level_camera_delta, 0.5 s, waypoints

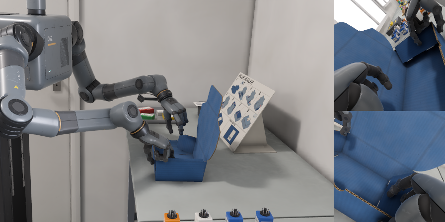R -4 541 1289, 3 98 18, 100 -5 8, 24, tips 23 30 122, 28 97 124, 6 44 74, -13 40 66. L 67 501 1514, 28 96 -10, -52 24 82, 48, tips 17 -1 122, 27 -86 120, 6 -44 74, -13 -40 66. Base. Camera 600, 1 27 96, 100 -5 0

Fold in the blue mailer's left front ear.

R500513501501500503485t501505499i500500500m500500500r500500501 L479501522489451514512t500506502i501489505m500500501r500500501 B500500500
